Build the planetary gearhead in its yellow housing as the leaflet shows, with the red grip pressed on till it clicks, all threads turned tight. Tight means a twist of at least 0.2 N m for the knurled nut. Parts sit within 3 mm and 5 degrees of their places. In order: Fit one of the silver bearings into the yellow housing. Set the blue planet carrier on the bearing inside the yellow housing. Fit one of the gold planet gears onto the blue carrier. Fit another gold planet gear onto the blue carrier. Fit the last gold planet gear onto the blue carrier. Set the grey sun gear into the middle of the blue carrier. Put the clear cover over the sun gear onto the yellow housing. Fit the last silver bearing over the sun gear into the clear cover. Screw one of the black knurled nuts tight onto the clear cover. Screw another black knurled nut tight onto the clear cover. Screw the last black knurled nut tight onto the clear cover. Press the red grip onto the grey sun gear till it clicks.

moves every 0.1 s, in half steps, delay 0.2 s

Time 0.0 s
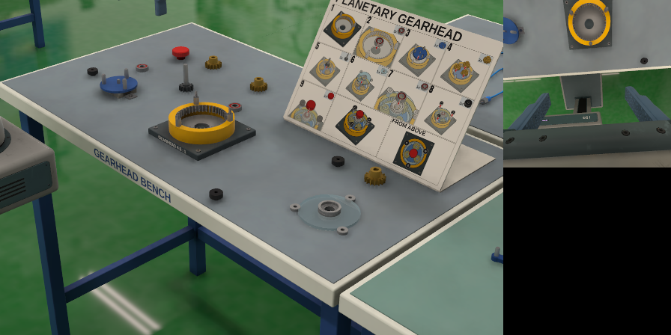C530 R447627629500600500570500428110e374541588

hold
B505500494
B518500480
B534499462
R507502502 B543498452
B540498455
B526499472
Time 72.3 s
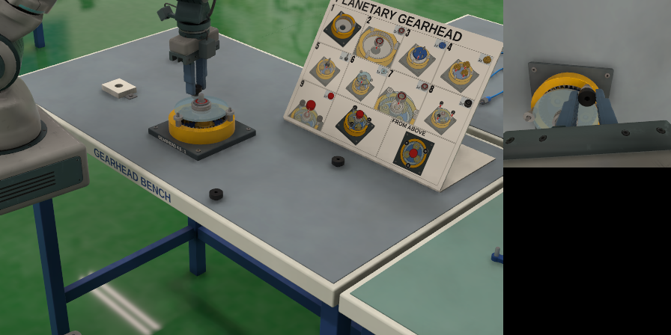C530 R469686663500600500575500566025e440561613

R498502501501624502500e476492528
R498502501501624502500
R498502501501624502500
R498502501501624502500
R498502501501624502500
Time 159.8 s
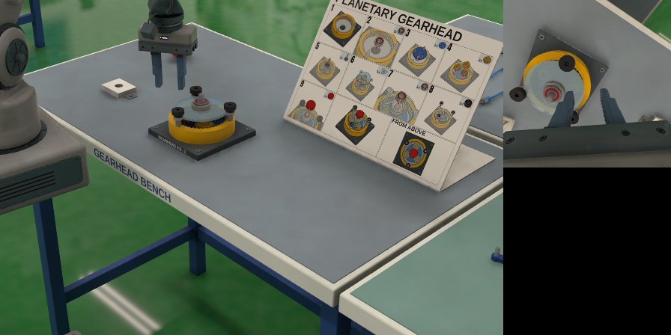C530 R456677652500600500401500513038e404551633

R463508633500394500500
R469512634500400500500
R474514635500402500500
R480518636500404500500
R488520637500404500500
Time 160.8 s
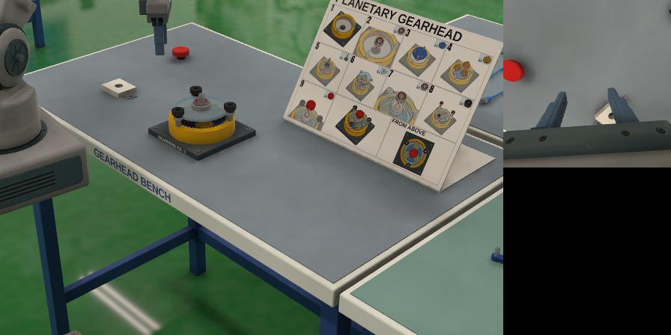C530 R446684718500600500509500400060e410569658

R519528614500390500500
R519528598502400499500
R514526575502428499500
R510522550502460499500
R504514525502484499500
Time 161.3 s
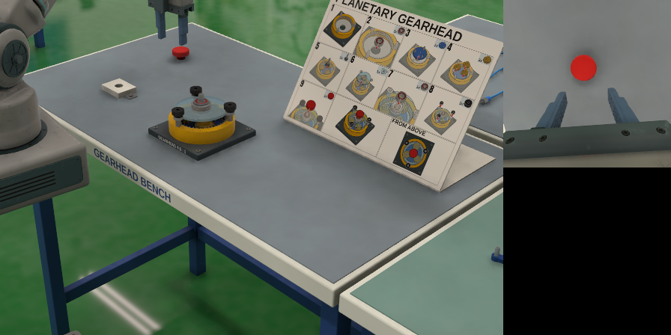C530 R451691749500600499586500449060e422598674

R502506509
hold
R502498499501500502500
hold
R502500499500500500500
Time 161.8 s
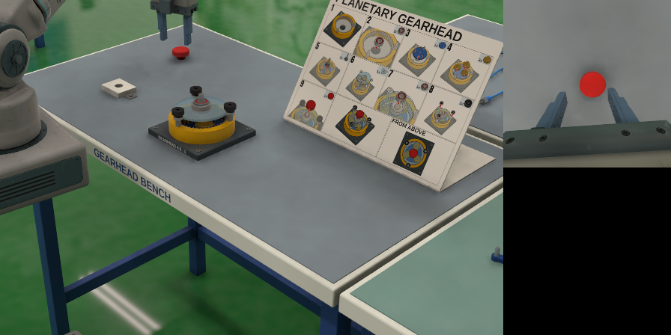C530 R452693752500600500590500456060e422602675

R503506500
R510514500
R514524499
R514532499
R508534501
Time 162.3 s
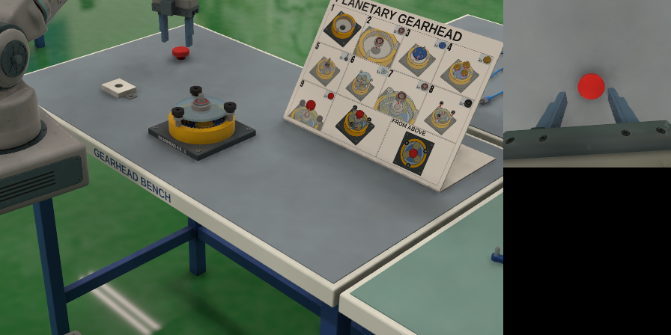C530 R453696752500600500590500456060e423604676

R503530500
R500520500
R500510500
R500504500500500500460
R500500500500500500460
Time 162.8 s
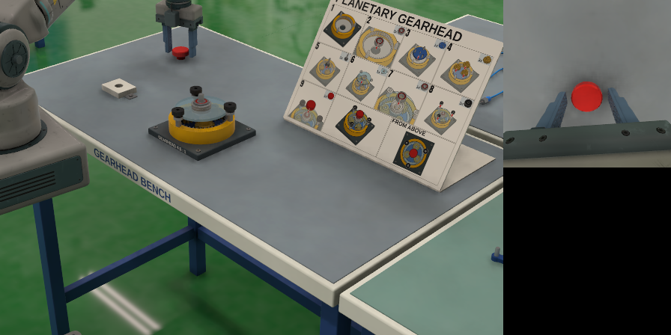C530 R454702752500600500590500456060e424609677

R500498500500500500460
R500498500500500500490
R500498500500500500490
R499500498500500500490
hold
R500500500
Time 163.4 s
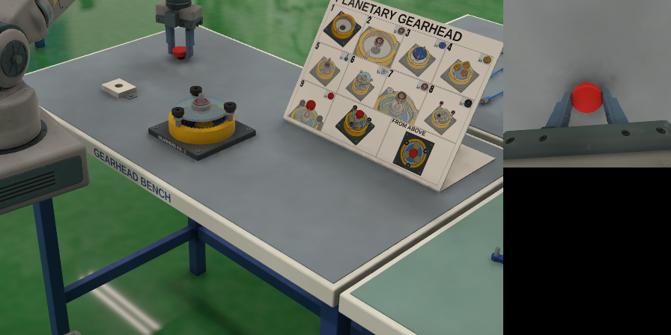C530 R454702752500600500590500456042e424609677

hold
hold
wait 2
R502488489
R505476474
R513460445500504500500
